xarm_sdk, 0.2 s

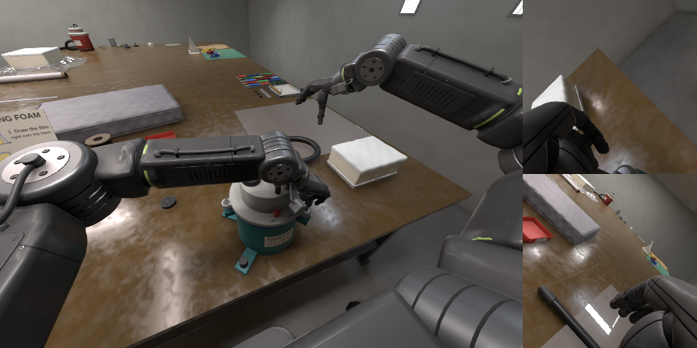R 546 -346 353, 25 6 -97, 95 20 26, 81, tips 13 -10 103, 18 89 104, 3 90 105, -11 90 102, -24 88 86. L 331 -238 209, 0 0 -100, 0 100 0, 18, tips 14 -18 90, 14 -60 91, 5 -36 62, -8 -34 55, -18 -32 49. Base. Head -21 43. Camera 131 -33 568, 68 -27 -68, -36 -93 0
right.set_servo_cartesian([546.5, -346.4, 352.7, 165.0, -0.1, 102.0])
right.set_gripper_position(850)
right.move_thumb(12.6, -10.3, 103.3)
right.move_index(17.7, 89.0, 104.3)
right.move_middle(3.3, 89.5, 105.3)
right.move_ring(-10.5, 89.9, 102.2)
right.move_little(-23.7, 87.9, 85.7)
left.set_servo_cartesian([330.7, -238.3, 209.1, 180.0, 0.1, -179.9])
left.set_gripper_position(188)
left.move_thumb(13.7, -17.9, 90.1)
left.move_index(14.1, -60.2, 91.4)
left.move_middle(5.3, -36.4, 62.2)
left.move_ring(-8.0, -34.4, 54.7)
left.move_little(-17.6, -32.4, 49.4)
base.move(0.0, 0.0, 0.0)
head.move(-21.4, 43.0)

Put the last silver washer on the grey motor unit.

right.set_servo_cartesian([546.3, -346.5, 352.8, 165.0, 0.0, 102.0])
right.move_thumb(12.5, -10.3, 103.3)
right.move_ring(-10.6, 89.9, 102.2)
left.set_servo_cartesian([330.1, -238.9, 232.4, 180.0, 0.2, -179.9])
left.set_gripper_position(189)
left.move_index(14.2, -60.2, 91.3)
left.move_middle(5.3, -36.4, 62.3)
left.move_ring(-8.0, -33.5, 55.6)
left.move_little(-17.4, -32.5, 48.9)
